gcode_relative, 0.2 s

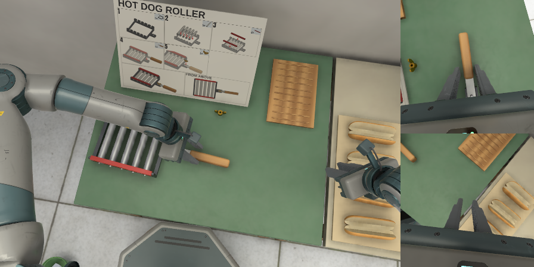R 432 -415 999, 30 17 -94, 50 -87 0, 24. L 459 -38 881, -5 -37 -93, -99 13 0, 38. Base. Camera 208 -88 1911, 29 4 -96, 13 -99 -1

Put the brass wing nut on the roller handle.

T2 G91 G1 X23.1 Y-8.8 Z22.1 A4.3 B-0.6 C0.8 S38.1
